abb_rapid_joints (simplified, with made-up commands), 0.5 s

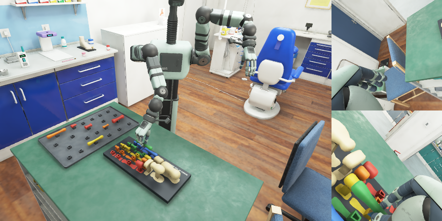R joints 115 -14 12 75 38 -10 42, 633 -150 102, 6 -1 -100, 76 -65 5, 1, tips 14 30 104, 14 49 105, 6 38 52, -9 36 46. L joints 158 -16 -69 106 -70 -25 1, 436 355 428, 0 0 -100, -100 0 0, 81, tips 13 10 103, 18 -89 104, 3 -89 105, -11 -90 102. Torso joints 830. Base. Camera 1403 -106 796, -84 6 -54, 4 100 5
T_ROB_R: MoveAbsJ [114.8,-14.5,12.2,74.9,37.7,-10.0,41.9], v10, fine, tool0;
T_ROB_R: g_MoveTo 1.0;
T_ROB_R: Set_thumb [13.7,30.2,104.0];
T_ROB_R: Set_index [14.0,49.4,105.4];
T_ROB_R: Set_middle [5.8,38.2,52.3];
T_ROB_R: Set_ring [-9.1,36.5,46.4];
T_ROB_L: MoveAbsJ [157.8,-15.9,-69.3,106.4,-70.4,-25.0,0.7], v10, fine, tool0;
T_ROB_L: g_MoveTo 80.6;
T_ROB_L: Set_thumb [12.6,10.3,103.3];
T_ROB_L: Set_index [17.7,-89.0,104.3];
T_ROB_L: Set_middle [3.4,-89.5,105.3];
T_ROB_L: Set_ring [-10.5,-90.1,102.1];
Set_torso [829.6];
Set_base [0.0,0.0,0.0];

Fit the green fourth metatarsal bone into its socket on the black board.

T_ROB_R: MoveAbsJ [107.4,-15.0,13.9,66.6,43.3,-10.4,41.5], v80, fine, tool0;
T_ROB_R: g_MoveTo 0.4;
T_ROB_R: Set_thumb [14.4,39.1,101.1];
T_ROB_R: Set_index [15.1,40.8,102.4];
T_ROB_R: Set_middle [5.8,38.2,52.2];
T_ROB_R: Set_ring [-8.6,36.0,46.8];
T_ROB_L: MoveAbsJ [157.8,-15.9,-69.4,106.4,-70.5,-25.0,0.6], v10, fine, tool0;
Set_base [-0.1,-0.1,0.0];
